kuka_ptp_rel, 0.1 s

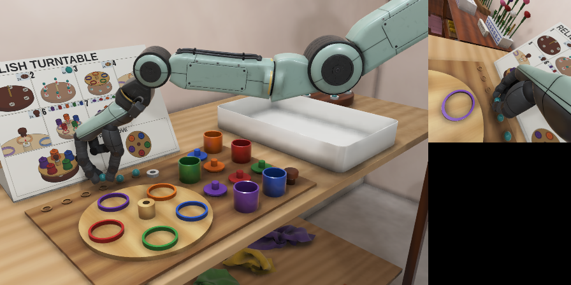R joints -43 49 46 -3 -59 4, 656 555 844, 0 0 -100, 77 63 0, 9, tips 20 41 149, 31 68 150, 8 69 150, -13 49 74. Torso joints 600. Base. Camera -83 938 1245, 66 -64 -38, -70 -71 -1

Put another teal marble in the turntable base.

PTP_REL {A1 -0.01, A2 0.14, A3 0.35, A4 0.00, A5 -0.48, A6 -0.01}
GRIP(0.0)
SET_middle({middle_x 0.2, middle_y 1.0, middle_z 0.6})
SET_ring({ring_x 0.0, ring_y 1.0, ring_z -2.6})
